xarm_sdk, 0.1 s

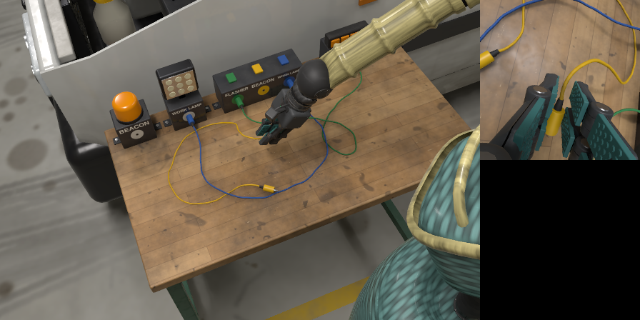R 663 -106 102, 31 38 -87, 92 -34 19, 16. Base. Camera 13 358 1148, 50 -28 -82, -60 -80 -9
arm.set_servo_cartesian([663.1, -106.1, 101.8, 168.0, -27.0, 75.4])
arm.set_gripper_position(118)
base.move(0.0, 0.0, 0.0)

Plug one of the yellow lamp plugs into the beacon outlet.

arm.set_servo_cartesian([674.2, -119.1, 110.1, 155.4, -28.0, 93.6])
arm.set_gripper_position(0)
base.move(-0.1, 0.0, 0.0)
